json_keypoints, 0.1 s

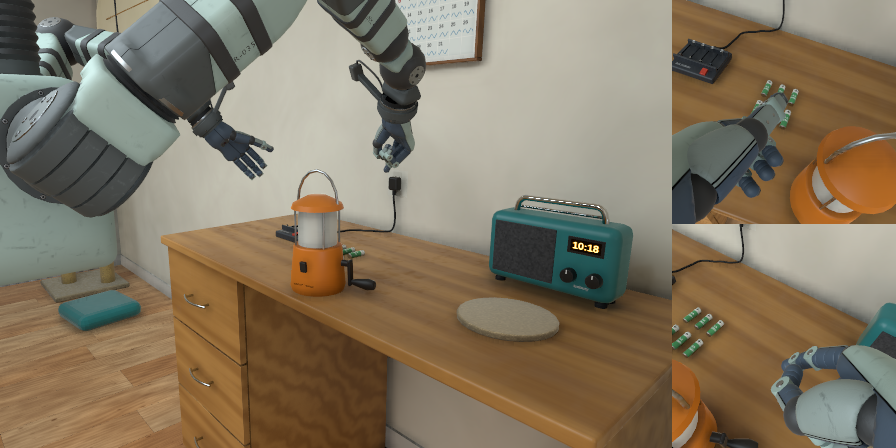R 580 -92 1021, -27 51 -82, 96 6 -28, 0, tips 28 65 80, 24 92 102, 5 34 53, -8 31 49. L 467 115 1012, 21 -77 -61, -73 -54 43, 0, tips 54 -80 67, 20 -68 88, 4 -71 94, -11 -66 89. Camera -53 -723 1114, 64 74 -22, 76 -65 0
{"right": {"points": [612.6, -153.4, 1119.6, 570.6, -93.1, 1024.3, 589.8, -91.9, 1018.7], "thumb": [27.6, 65.2, 79.6], "index": [24.1, 92.3, 102.3], "middle": [4.6, 33.6, 53.3], "ring": [-8.0, 31.2, 49.4]}, "left": {"points": [441.6, 207.2, 1084.6, 460.0, 109.8, 1016.2, 474.5, 120.6, 1007.6], "thumb": [54.3, -80.1, 66.8], "index": [19.6, -67.6, 87.9], "middle": [3.9, -70.8, 93.8], "ring": [-10.9, -66.0, 88.9]}}

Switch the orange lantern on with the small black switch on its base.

{"right": {"points": [607.1, -129.4, 1136.2, 571.8, -76.1, 1034.2, 591.3, -74.3, 1030.3], "thumb": [27.4, 65.3, 79.4], "index": [24.1, 92.2, 102.3], "middle": [4.6, 33.5, 53.3], "ring": [-8.1, 31.2, 49.3]}, "left": {"points": [424.1, 213.2, 1053.5, 443.7, 108.2, 997.9, 457.2, 118.3, 987.1], "thumb": [54.2, -80.8, 66.9], "index": [19.8, -67.1, 88.0], "middle": [4.0, -71.5, 93.6], "ring": [-11.1, -66.2, 88.8]}}
